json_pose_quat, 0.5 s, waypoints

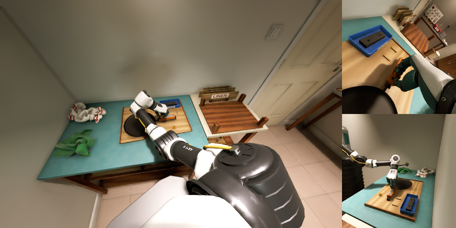R 533 -344 873, 0 1 -100, -32 -95 -1, 17, tips 14 31 124, 24 63 125, 6 63 124, -10 43 56, -22 41 51. Base. Head -38 47. Camera 62 -52 1493, 53 -42 -74, -62 -79 1
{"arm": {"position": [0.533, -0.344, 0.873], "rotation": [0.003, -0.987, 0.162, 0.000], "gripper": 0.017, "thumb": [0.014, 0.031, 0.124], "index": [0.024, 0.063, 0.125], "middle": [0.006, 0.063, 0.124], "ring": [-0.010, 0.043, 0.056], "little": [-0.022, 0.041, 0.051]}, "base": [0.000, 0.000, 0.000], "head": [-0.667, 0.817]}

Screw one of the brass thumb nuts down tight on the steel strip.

{"arm": {"position": [0.532, -0.344, 0.874], "rotation": [0.000, -0.961, 0.277, 0.002], "gripper": 0.026, "thumb": [0.015, 0.026, 0.124], "index": [0.024, 0.069, 0.125], "middle": [0.006, 0.068, 0.124], "ring": [-0.011, 0.042, 0.056], "little": [-0.021, 0.041, 0.051]}, "head": [-0.665, 0.816]}
